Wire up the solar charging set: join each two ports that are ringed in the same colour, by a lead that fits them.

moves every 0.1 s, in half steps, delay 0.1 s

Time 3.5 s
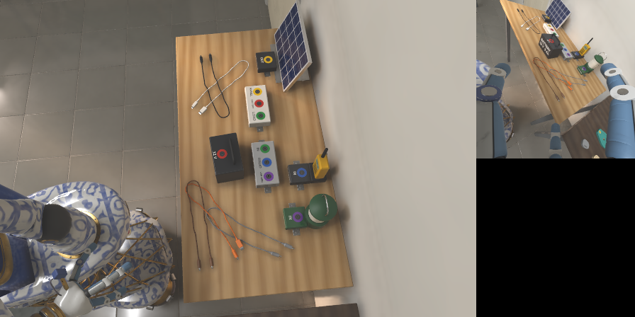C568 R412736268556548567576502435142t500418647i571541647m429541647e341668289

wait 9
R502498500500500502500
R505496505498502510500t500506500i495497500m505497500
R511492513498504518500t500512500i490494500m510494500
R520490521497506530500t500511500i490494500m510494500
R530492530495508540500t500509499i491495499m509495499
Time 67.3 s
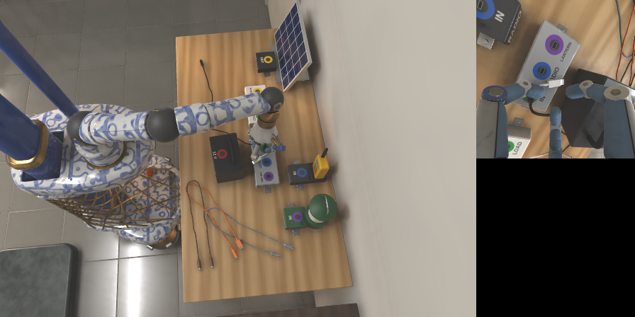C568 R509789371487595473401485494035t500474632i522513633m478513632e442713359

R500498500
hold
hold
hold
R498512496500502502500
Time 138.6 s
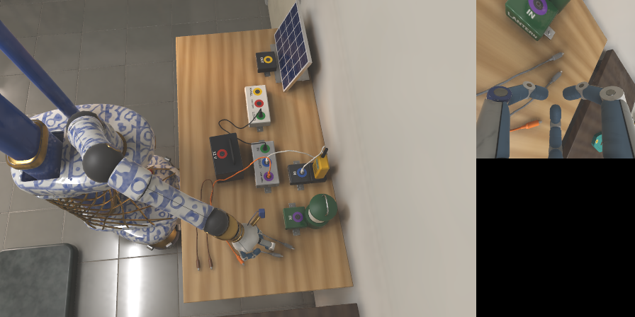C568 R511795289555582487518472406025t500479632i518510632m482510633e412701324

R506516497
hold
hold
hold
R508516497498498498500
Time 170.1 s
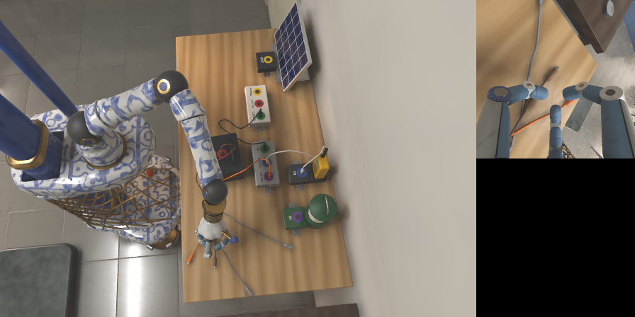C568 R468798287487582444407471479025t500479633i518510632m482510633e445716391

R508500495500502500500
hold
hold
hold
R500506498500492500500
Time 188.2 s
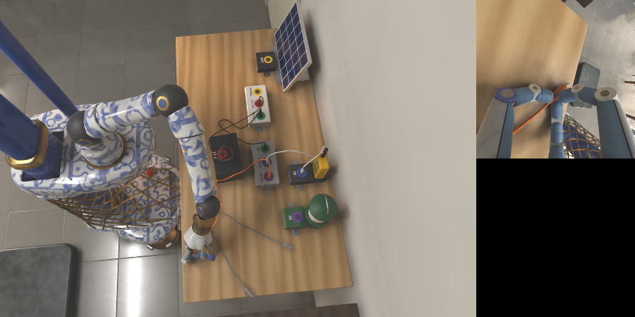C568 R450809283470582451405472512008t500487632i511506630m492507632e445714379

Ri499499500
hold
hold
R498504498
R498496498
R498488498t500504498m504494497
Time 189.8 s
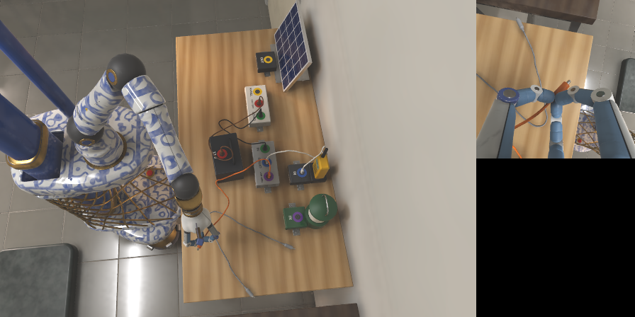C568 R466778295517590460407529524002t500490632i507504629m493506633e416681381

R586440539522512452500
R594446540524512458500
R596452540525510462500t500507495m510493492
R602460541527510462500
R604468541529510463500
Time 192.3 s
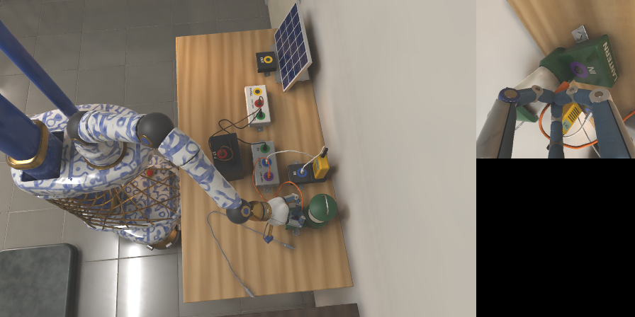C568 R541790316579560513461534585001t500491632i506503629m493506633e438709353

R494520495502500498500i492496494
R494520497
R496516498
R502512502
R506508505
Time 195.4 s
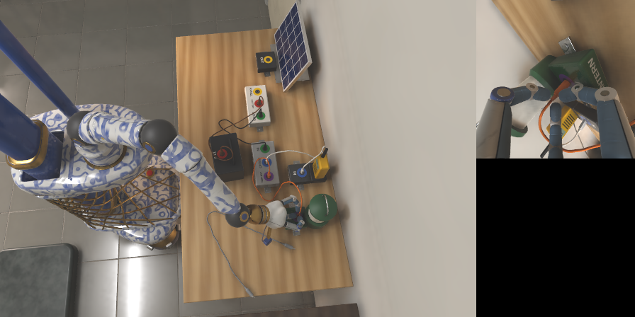C568 R541797316580558513461534586016t500483633i513507632m485508632e439713350

hold
hold
R494496499i503502502
R490492497
R484484497
R480480498t500497500i502501499m497502500
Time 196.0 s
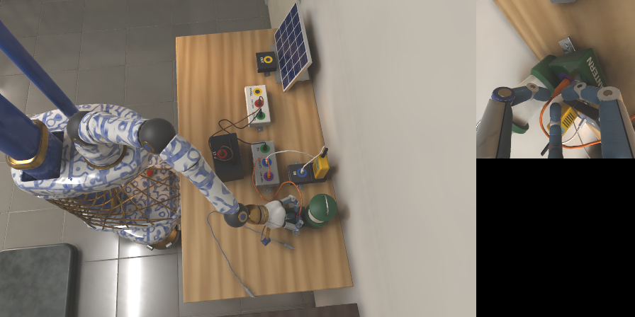C568 R539795316580558513461534586018t500484633i516510634m486508632e438710351

R474472496t500495500i502501499m496502500e487472509
R469468493498500500500t500496500
R469470493484496505500
R471474488469490509500
R473478486453482514500
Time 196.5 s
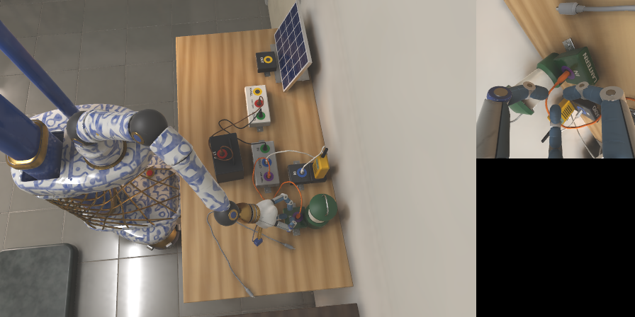C568 R531788314578562509458542580025t500480633i518511633m482510632e434702354

R472482480443478519500
R470488477438474523500
R467490471436470526500
R463492465438468527500
R461494461440466527500
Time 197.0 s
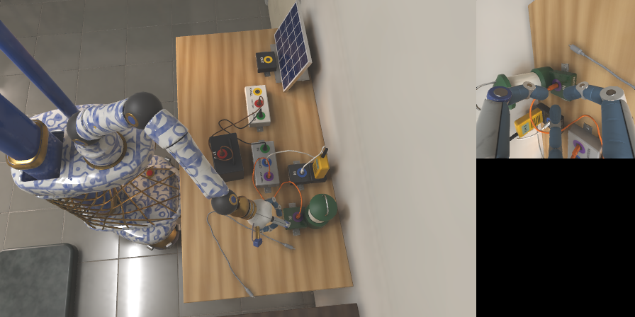C568 R522785306564576489431563535025t500480633i518511633m482510632e432696363

R456498458444464529500
R451500450444460529500
R451500446448460531500
R449502444450460530500e502502504
R449506444455458532500
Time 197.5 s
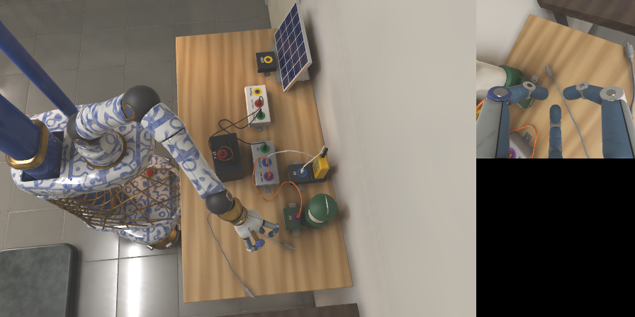C568 R509785293551582472414546478025t500480633i518511633m482510632e431695365

R449508444457456532500
R451510442459454532500
R453512442459452532500
R455516446463450533500
R459518449465450533500
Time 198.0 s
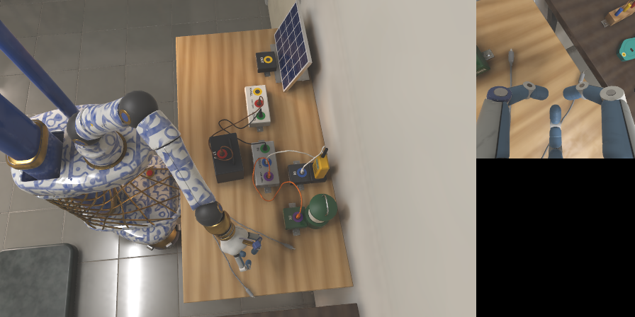C568 R496788278541582461427505432025t500480633i518511633m482510632e429695359

R466520453467450531500
R474522458470452529500
R483526465478462522500
R491530469485470515500
R498530476493482509500
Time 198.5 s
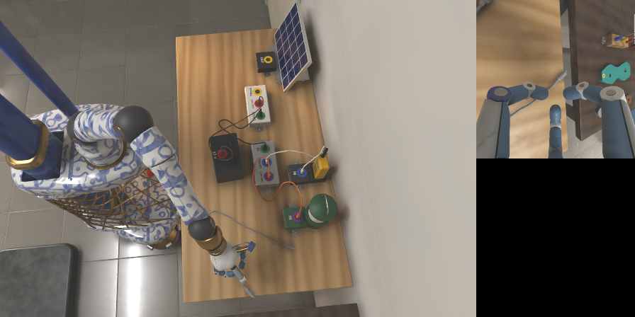C568 R490794267538582458461474412025t500480633i518511633m482510632e427697349

R505524484496494502500
R505512494
R502504498500500500500
hold
hold
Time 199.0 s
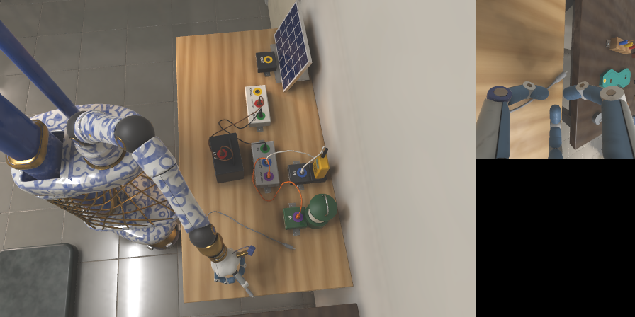C568 R491798265539582458464472411025t500480633i518511633m482510632e428699346

R507516489
R512532479500498500500
R516542475
R516540477
R516534481
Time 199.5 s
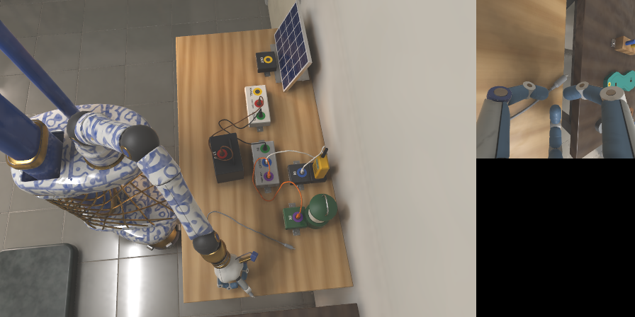C568 R494805260539582458465472411025t500480633i518511633m482510632e431706341

R513528485
R509520489
R507514491
hold
R502506498
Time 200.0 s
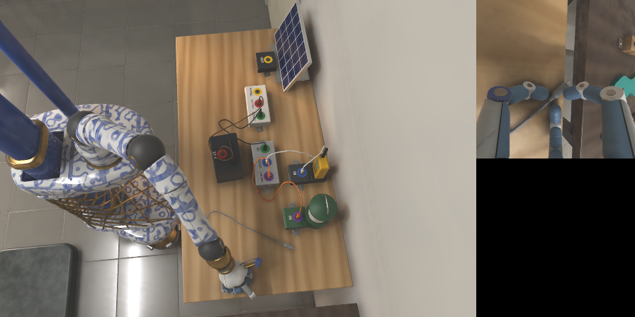C568 R496810258539582459464472411025t500480632i518511633m483510632e433711338

Rm499500501
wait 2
R502510498m499500502
R504512496t500502501i498498500m501499501
Rt500505501i496497500m503498501
Ri496497500m504497500
Rt500504500i495498500m504497500
Rt500504500i495498500m504496500
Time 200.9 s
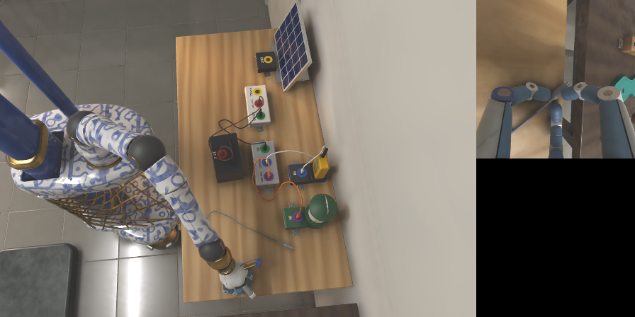C568 R496810257539582459464472411016t500484633i515508633m486509632e433712338

Rt500504500i495498500m503496500
R500510498t500504500i495497500m503497500
Rt500504500i500499500m503497500
Rt500499500m504497500
Rt500501499i498498499m501499499
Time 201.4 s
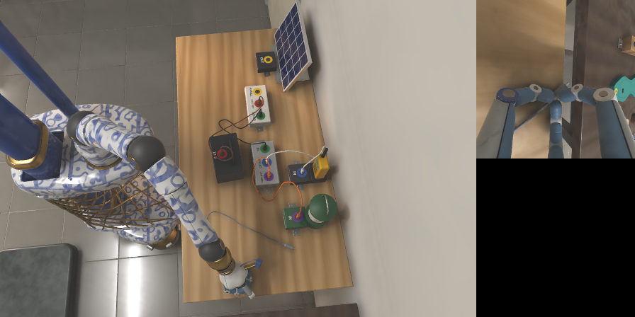C568 R496810257539582458464472411008t500488633i511508633m491506633e433712338

Rt500503497i494496496m504497496
hold
Ri495497497
Ri497498499
hold
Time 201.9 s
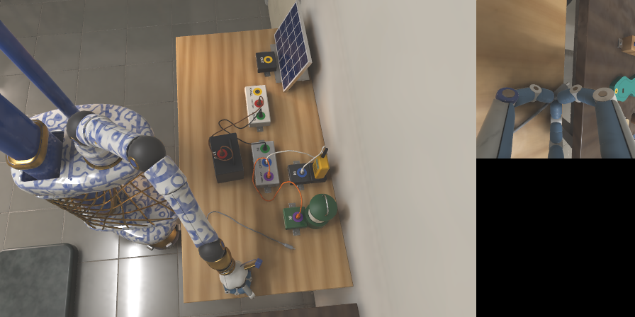C568 R496810257539582458464472411006t500488632i509506630m491506632e433712338

Ri499499502m504496497
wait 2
R500502502
R500494502t500504498i500500502m504495496
R500486500
R498478504m504495495
R482472522t500504498i495497497m505497496
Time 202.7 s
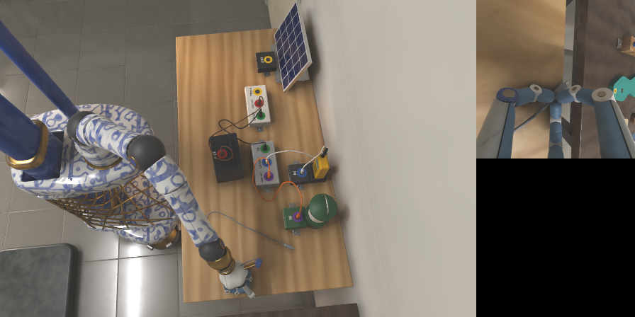C568 R496809257539582458464472411005t500489632i509506632m491505632e433711338

R464470543504502502500t500505497m506497495
R443464565510506505500i495496496m507496495
R435460580517510509500t500506497i496497498m508495495
R432454592523514510500t500506496i496497497m508494494
R432454596525518512500i495497497m509494493
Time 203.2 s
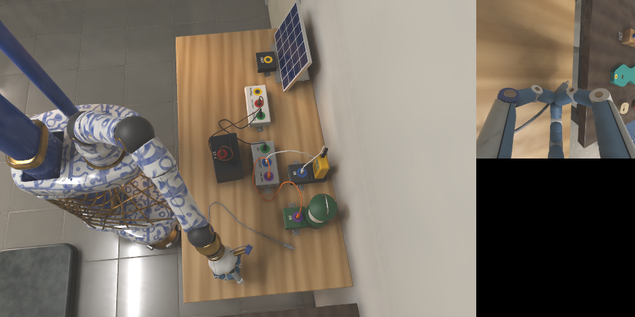C568 R484799272534586463461477411001t500490632i506503629m492506632e425694351

R432458600529520514500t500507496
R437460602529522514500
R441464604529522514500
R443466609527522514500
R447470609525520512500
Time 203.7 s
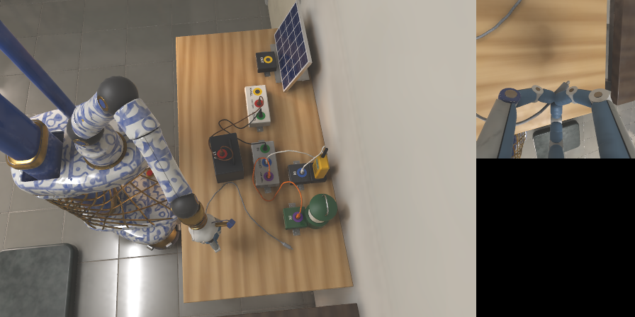C568 R467788299520596480446494416001t500491633i505503630m492506633e416681370

R449472611525520512500
R454472616525520510500
R458474618523518510500
R462476618521518508500
R464476620521518508500
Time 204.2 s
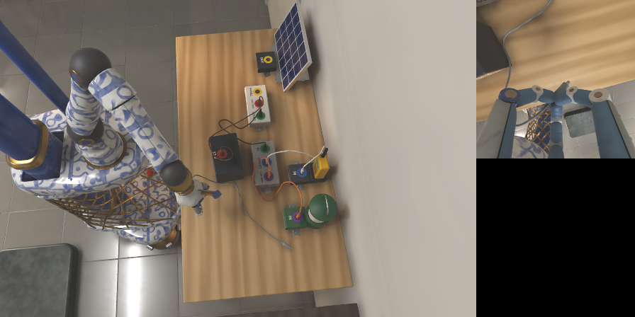C568 R456782326512599495434504425001t500491633i505503630m492506633e403673379

R468478619521516506500
R473480623521516506500
R474482621519516506500
R477486622519516506500
R477490624518516504500
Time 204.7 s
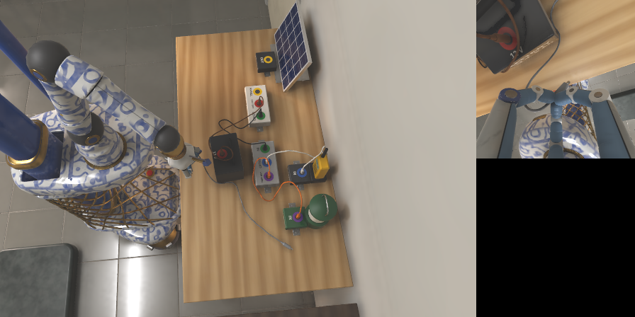C568 R448776361507599511422513438001t500491633i505503630m492506633e378667375

R479492626520518504500
R481494628520518504500
R485496628518516502500
R489498629518514502500
R491498631518514502500
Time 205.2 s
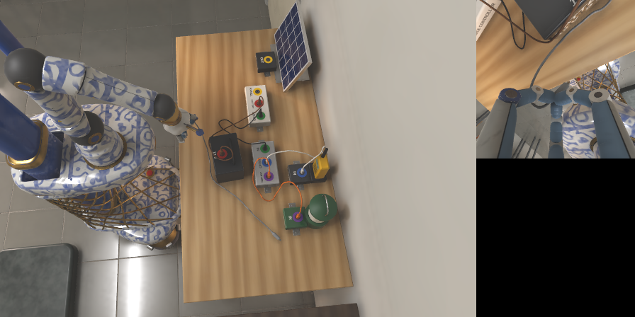C568 R443775394507597524414519453001t500491633i505503630m492506633e372667372

R499498631518514502500
R505498628518514500500
R511498630520516500500
R519498629520518500500
R535498621522518498500
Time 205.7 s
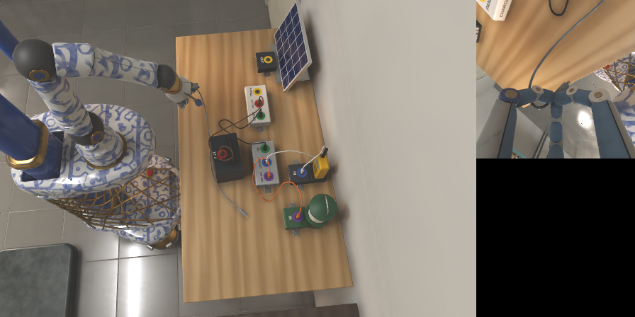C568 R444775428510592537408523468001t500491633i505503630m492506633e378667382

R550500616524518498500e537514575
R567500603526520498500
R584498593526520496500
R597500580526520496500
R605502573526520496500
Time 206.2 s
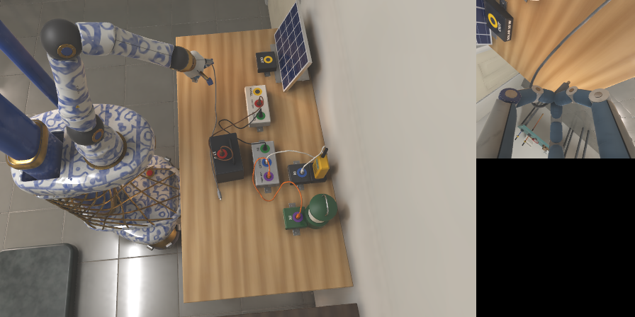C568 R461775456519584551405529489001t500491633i505503630m492506633e391673402

R608504569524520494500
R612504567524518494500
R612504563526518494500
R615504558526518494500
R621502548523516492500e569564536
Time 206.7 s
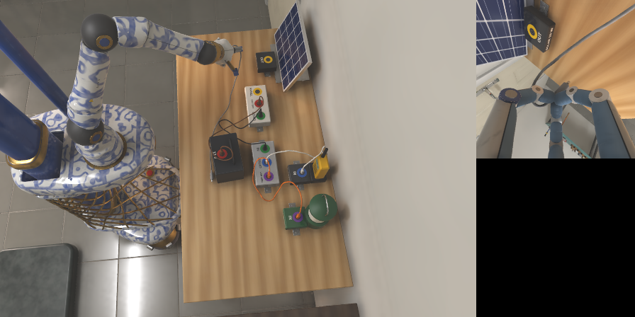C568 R489777473531571563406532510001t500491633i505503630m492506633e408686414

R622502538519514492500
R615508528516510495500
R602516521514508495500
R567536512510506495500
R529554506
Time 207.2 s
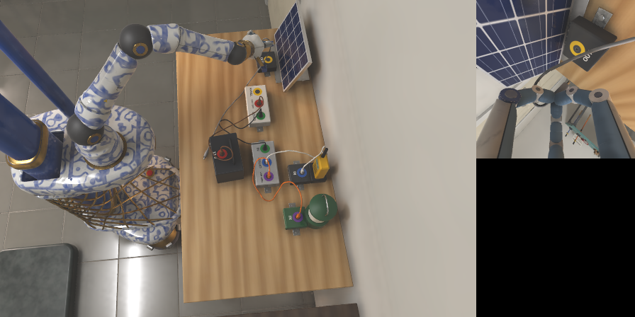C568 R518780482540561568409533523001t500491633i505503630m492506633e425703419

R506550501504502498500
R502536500t500506496i496497497m508494494
R502518500t500505497i497498499m507495495
Re499506508
Ri497498498
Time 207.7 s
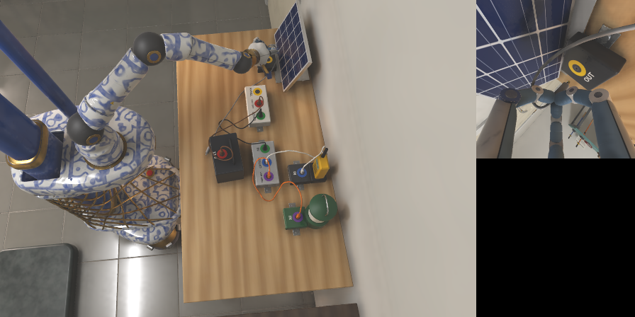C568 R520789482541559569409534525001t500491633i505503630m492506633e428708420

Rm507494495
hold
hold
hold
hold
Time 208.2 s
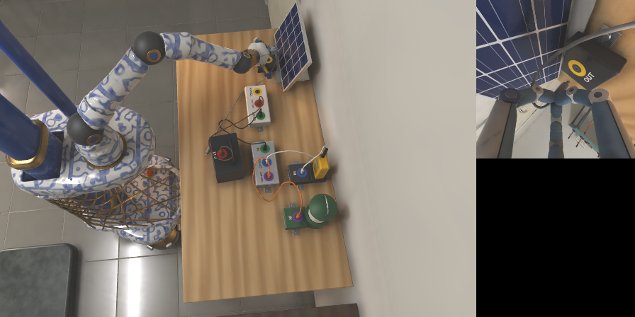C568 R520789482541559569409534525001t500491633i505503630m492506633e428708420

hold
hold
hold
R502506496t500507496i495497497m509494493
R501514494498500500500t500509493i492495493m513491489
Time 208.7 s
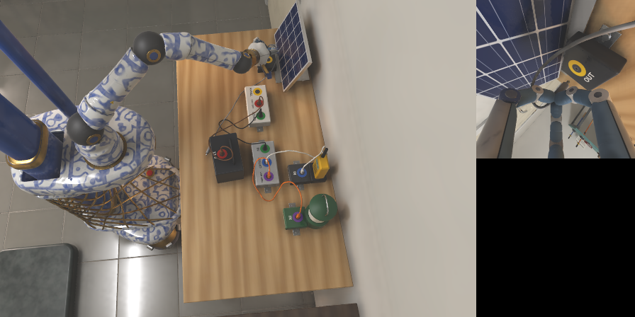C568 R520789482541559569409534525001t500491633i505503630m492506633e428708420

R503518494496500500500t500510493i491495493
R505518494496500500500m514491489
R505518492496500500500
R503516494
R500510502
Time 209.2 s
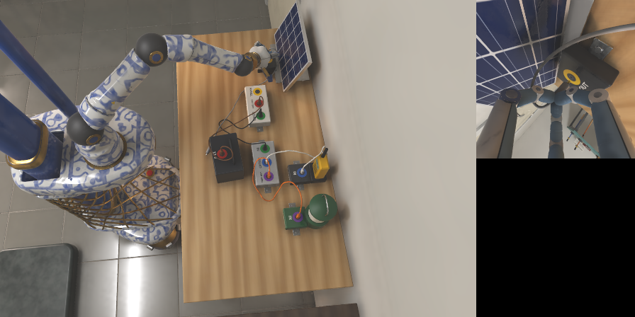C568 R521794480541562567409534524001t500491633i505503630m492506634e429710420

R499508510
R499508510
R501508506t500511492i490494492m514490487
R500510502m514490488
R500514502t500512491i489493491m515490486
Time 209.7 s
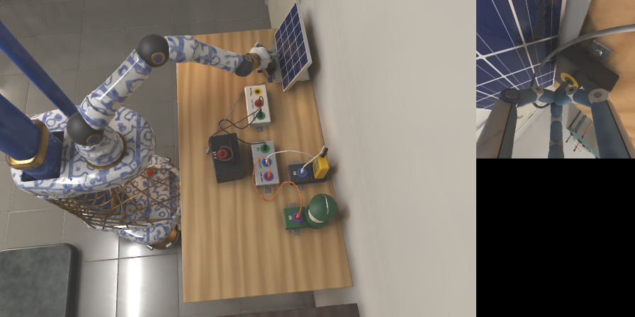C568 R521796482541561567409535524000t500491633i505503630m492506634e430712421

R498518500t500513490i487493489m517489484
R498520498t500514489i486492488m518488483
R498522498
R498520498
R498520498
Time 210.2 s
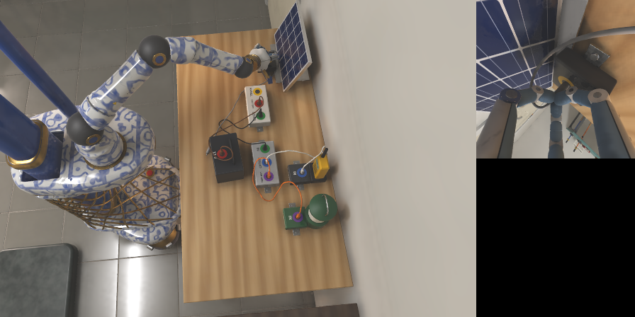C568 R521798481541561568409535524000t500491633i505503630m492505634e430713421

R498522498
hold
hold
R498512498
R498504498
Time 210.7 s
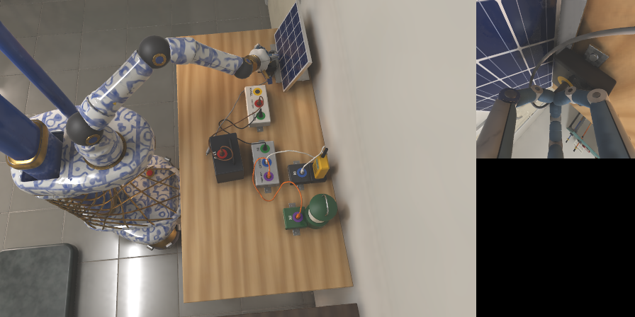C568 R521798481541561568409535524000t500490633i504502630m492505634e431713421

hold
R498504498
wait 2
R500502498t500513490i489494489m517490484
R500500498t500506494i497498495m509495491
R500498498t500497498i506504501m498501497
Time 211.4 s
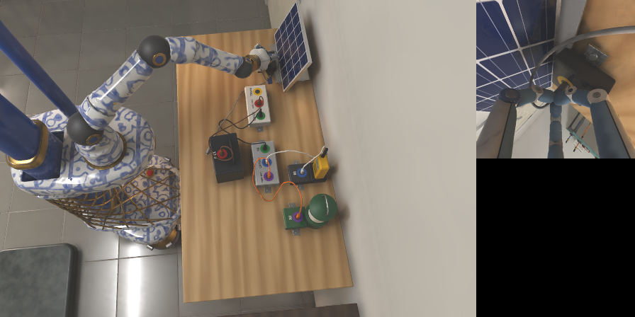C568 R521798481541562567409535524000t500490633i505503630m492505634e430712421

Rt500494499i509506502m494503499
R498496500t500493501m493503500
R498496500t500495501i506503502
Rm498501501
hold
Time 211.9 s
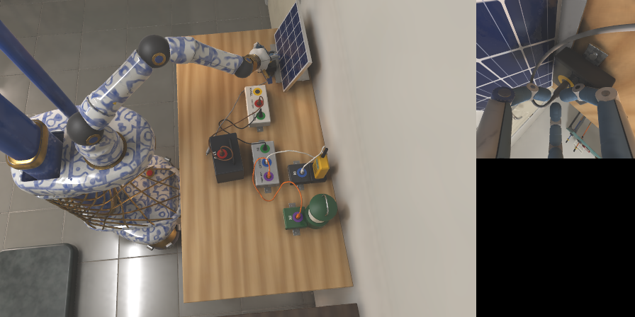C568 R521797481541562567409534524017t500483632i514508632m485508633e430712421

Rt500501500
hold
R500498500
R498494496
R495490490
R493484487
R490478483t500497500i502501500m498501499
R486472479t500495500i504502500m497502499
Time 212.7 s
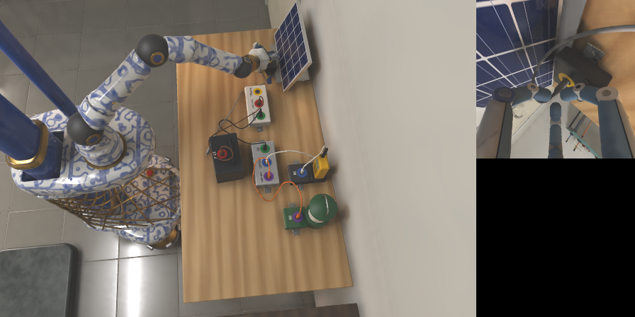C568 R520795479541562567409535524016t500484633i514508632m486508633e429710420

R484466475498502498500m497502500e477464494
R479464472491506493500e462454499
R471462470483510483500e446444503
R461462467468510475500e427438510
R453466462453510470500
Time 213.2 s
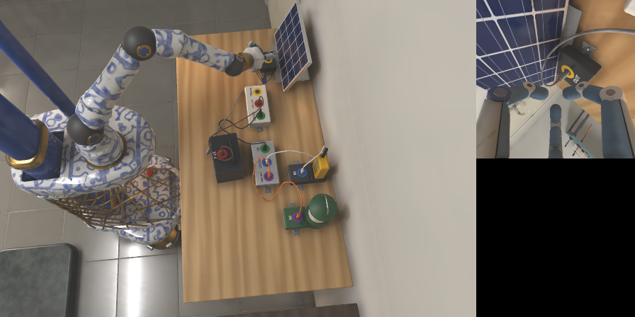C568 R515786473547563562412541525025t500479632i518510632m483510633e421699418

R442470459443508471500
R440476455442508477500e432446482
R452482460453506486500e484452435
R465484471467502493500e515464420
R470490475474500498500
